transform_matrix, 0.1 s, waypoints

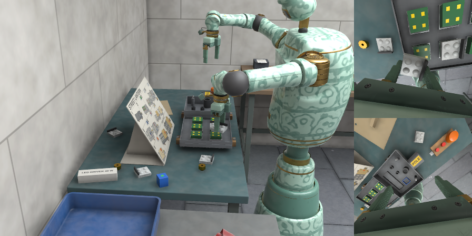R 419 -398 309, 1 0 -100, -50 -87 -1, 110. L 375 84 121, -1 0 -100, -39 -92 1, 55. Base. Camera 434 1593 792, 8 -92 -39, -100 -9 0
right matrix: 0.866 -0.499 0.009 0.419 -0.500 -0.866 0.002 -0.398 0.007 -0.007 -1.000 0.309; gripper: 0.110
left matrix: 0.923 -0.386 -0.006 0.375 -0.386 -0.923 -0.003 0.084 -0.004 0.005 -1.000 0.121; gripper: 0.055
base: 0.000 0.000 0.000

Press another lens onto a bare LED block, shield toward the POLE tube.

right matrix: 0.867 -0.498 0.009 0.420 -0.498 -0.867 0.000 -0.399 0.008 -0.005 -1.000 0.309
left matrix: 0.957 -0.290 -0.006 0.379 -0.290 -0.957 -0.003 0.074 -0.005 0.004 -1.000 0.120; gripper: 0.046
